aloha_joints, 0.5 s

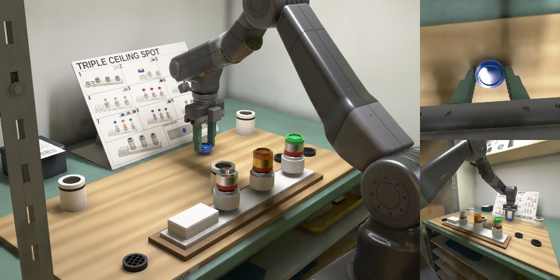R joints 5 58 56 0 66 -10, 702 -121 41, 0 0 -100, 9 -100 0, 43. Torso joints 469. Base. Camera -293 792 574, 68 -64 -36, -68 -73 1
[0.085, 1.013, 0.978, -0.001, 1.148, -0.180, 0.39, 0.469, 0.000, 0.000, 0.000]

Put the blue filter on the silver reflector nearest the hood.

[-0.001, 0.778, 1.278, -0.002, 1.085, -0.093, 0.30, 0.469, 0.000, 0.000, 0.000]
